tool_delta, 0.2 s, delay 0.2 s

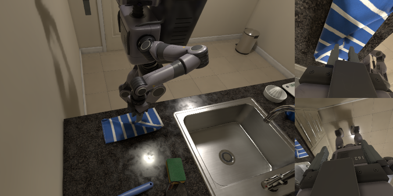R -288 402 985, 0 100 0, -29 0 96, 94. L 0 712 522, -1 100 0, -63 -1 78, 28. Camera 1677, 5 74 67, 100 -7 0

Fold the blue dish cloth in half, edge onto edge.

R500500500 L497503536500500492496
